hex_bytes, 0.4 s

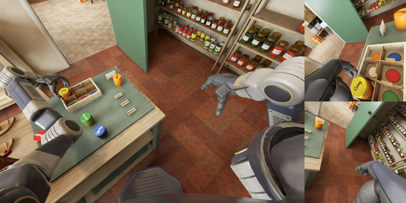R 215 379 269, 0 100 0, -18 0 98, 96, tips 15 -12 123, 21 106 124, 4 106 125, -13 107 122, -28 104 102. L -498 554 452, 0 100 0, -8 0 -100, 67, tips 15 -6 124, 24 -88 126, 6 -87 126, -10 -40 62, -22 -40 56. Base. Camera 1429, 0 83 56, 100 0 0

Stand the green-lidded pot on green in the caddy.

8008008008008008000008008008008008008008008008008008008008008008008067FE7AA8008008004C88008008008008008008008008008017FE8237F87FF80C800800800
